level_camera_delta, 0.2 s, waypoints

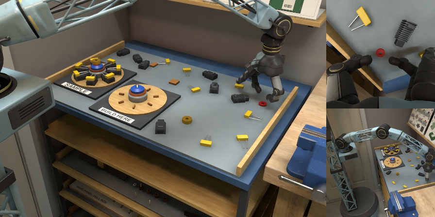R 375 666 1131, 1 100 1, -40 -1 92, 41, tips 0 -34 157, 30 120 161, 0 31 160, -30 124 157. Camera 718, 0 54 84, 100 0 0

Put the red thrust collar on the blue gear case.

R501501499499501501501t500499501i500504496m500499500r500500500
